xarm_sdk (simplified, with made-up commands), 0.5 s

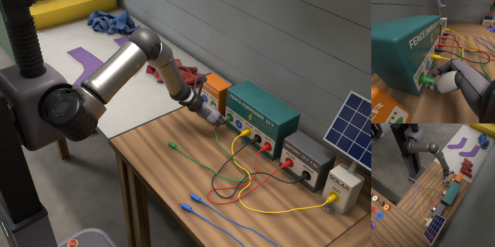R 603 -195 53, 73 -7 -68, -17 -98 -9, 2, tips 8 30 104, 13 51 106, 5 38 53, -9 36 47. Base. Camera -262 -984 974, 51 59 -63, 76 -65 0
arm.set_servo_cartesian([602.5, -195.4, 52.9, -172.6, -46.8, -15.4])
arm.set_gripper_position(21)
arm.move_thumb(8.1, 29.9, 104.0)
arm.move_index(12.9, 51.3, 106.1)
arm.move_middle(5.5, 37.7, 52.8)
arm.move_ring(-8.7, 36.4, 46.6)
base.move(0.0, 0.0, 0.0)

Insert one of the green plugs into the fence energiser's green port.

arm.set_servo_cartesian([622.7, -192.5, 54.5, -162.0, -44.9, -29.6])
arm.set_gripper_position(0)
arm.move_thumb(17.0, 62.7, 86.6)
arm.move_index(20.5, 15.6, 85.2)
arm.move_middle(5.5, 37.7, 52.7)
base.move(0.0, -0.1, 0.0)
